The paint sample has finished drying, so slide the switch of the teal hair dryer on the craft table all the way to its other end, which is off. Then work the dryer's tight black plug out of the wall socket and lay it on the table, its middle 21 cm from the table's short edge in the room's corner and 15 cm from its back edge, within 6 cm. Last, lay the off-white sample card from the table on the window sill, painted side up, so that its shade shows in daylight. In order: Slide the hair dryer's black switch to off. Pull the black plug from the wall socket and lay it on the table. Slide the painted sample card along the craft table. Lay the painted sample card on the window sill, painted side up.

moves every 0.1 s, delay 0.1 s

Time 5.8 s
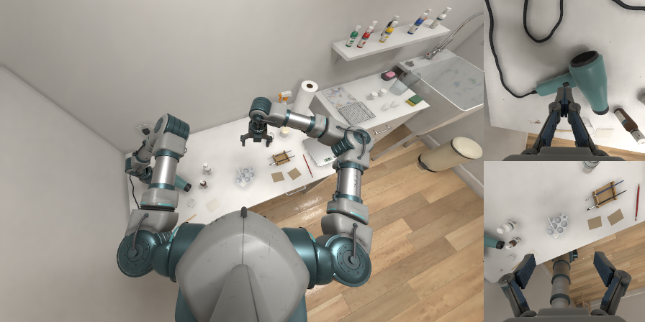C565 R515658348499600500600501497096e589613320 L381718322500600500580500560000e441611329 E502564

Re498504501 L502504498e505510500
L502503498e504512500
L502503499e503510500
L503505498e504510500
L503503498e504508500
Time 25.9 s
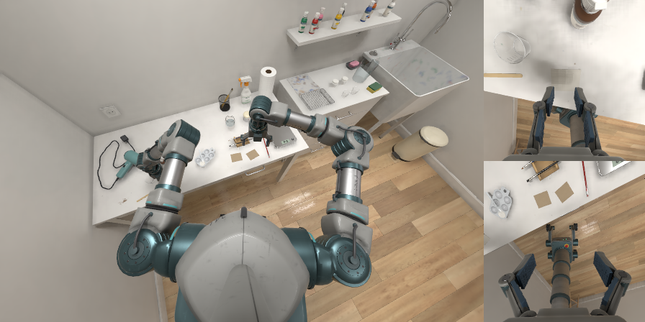C565 R515656348499600500600501497096e589613320 L388725330501600500581499558036e448618329 E502564

hold
L500506501500500501500
L499514503e502520498
L498517504e503526497
L499517504e500522497
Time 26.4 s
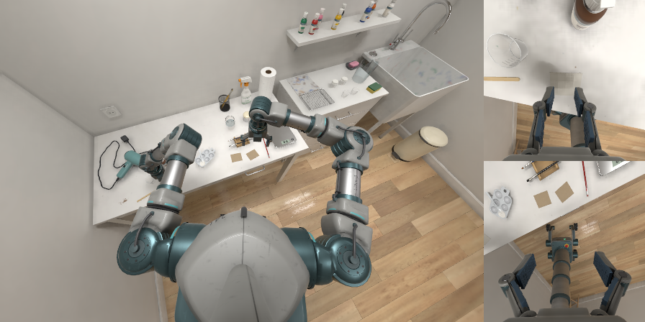C565 R515657348499600500600501497096e589614320 L387731332500600500581500558036e449625328 E502564

L499515503501499500500
L499510502501499501500
L500505500
hold
L501498499500500500500
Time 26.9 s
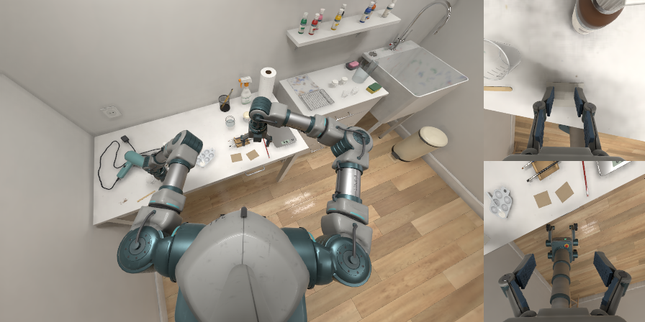C565 R515657348499600500600501497096e589614320 L387737333500600500581500559036e448630328 E502564

hold
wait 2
L501500499
L501502499
L500503499
L500503499e502510498
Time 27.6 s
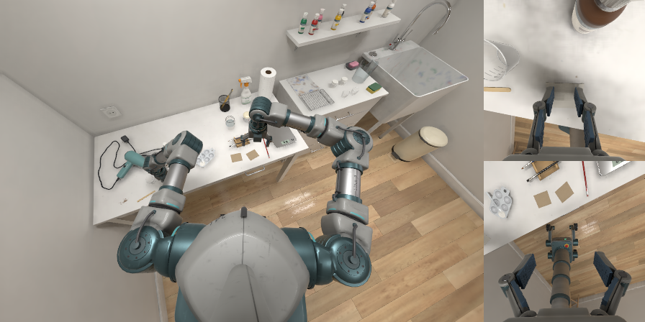C565 R515657348499600500600501497096e589614320 L386739333500600500581500559036e447631327 E502564

L501503499e505513497
L502503499e504512497
L501503499e501509498
L501503500
L501498499
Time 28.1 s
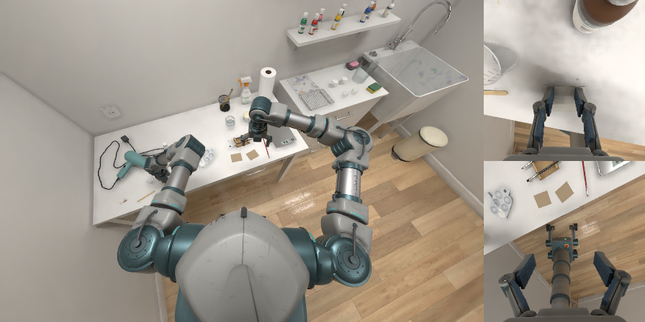C565 R515657348499600500600501497096e589614320 L386740333500600500581500559036e449636327 E502564

L501498499500500500497
L501499499500500500496
L501499499500500500509
hold
hold
